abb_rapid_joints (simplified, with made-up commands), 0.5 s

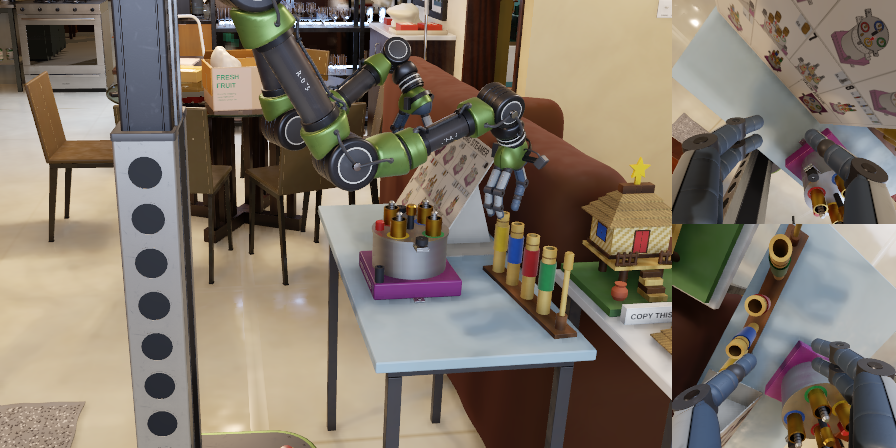R joints -17 23 87 14 -76 157, 619 -28 973, -4 -4 -100, -75 -66 6, 60, tips 0 -39 145, 12 38 147, -12 38 147. L joints 27 8 114 39 -104 123, 490 359 1009, 0 1 -100, 70 -72 -1, 45, tips 0 32 146, 12 -30 147, -12 -31 147. Torso joints 709. Base. Camera 103 -1559 1501, 9 94 -34, 100 -9 1
T_ROB_R: MoveAbsJ [-17.4,23.0,86.9,14.3,-76.0,156.7], v10, fine, tool0;
T_ROB_R: g_MoveTo 59.7;
T_ROB_R: Set_thumb [0.0,-39.0,145.4];
T_ROB_R: Set_index [11.5,37.8,146.8];
T_ROB_R: Set_middle [-11.5,37.8,146.8];
T_ROB_L: MoveAbsJ [27.4,8.4,113.6,38.9,-104.1,122.5], v10, fine, tool0;
T_ROB_L: g_MoveTo 45.2;
T_ROB_L: Set_thumb [0.0,31.8,145.7];
T_ROB_L: Set_index [11.5,-30.4,146.9];
T_ROB_L: Set_middle [-11.5,-30.7,146.8];
Set_torso [708.6];
Set_base [0.0,0.0,0.0];

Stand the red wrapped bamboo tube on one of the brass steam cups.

T_ROB_R: MoveAbsJ [-14.0,30.6,71.3,14.0,-67.3,156.5], v150, fine, tool0;
T_ROB_R: g_MoveTo 60.2;
T_ROB_R: Set_thumb [0.0,-39.3,145.4];
T_ROB_R: Set_index [11.5,38.1,146.8];
T_ROB_R: Set_middle [-11.5,38.2,146.8];
T_ROB_L: MoveAbsJ [27.5,8.4,113.7,38.9,-104.2,122.6], v10, fine, tool0;
T_ROB_L: g_MoveTo 45.5;
T_ROB_L: Set_thumb [0.0,31.7,145.8];
T_ROB_L: Set_index [11.5,-29.9,146.9];
T_ROB_L: Set_middle [-11.5,-31.5,146.7];
Set_base [0.0,-0.1,0.0];
